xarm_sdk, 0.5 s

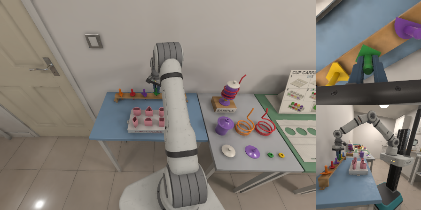R 680 -188 101, 0 0 -100, 82 57 0, 15. Base. Head -25 48. Camera -4 117 768, 61 -28 -74, -42 -91 0
arm.set_servo_cartesian([680.2, -188.3, 101.2, 180.0, 0.0, 124.4])
arm.set_gripper_position(118)
base.move(0.0, 0.0, 0.0)
head.move(-24.7, 47.5)

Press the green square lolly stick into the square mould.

arm.set_servo_cartesian([640.2, -177.1, 178.5, 179.9, 0.2, 137.0])
arm.set_gripper_position(59)
base.move(-0.2, 0.0, 0.0)
head.move(-24.5, 47.5)
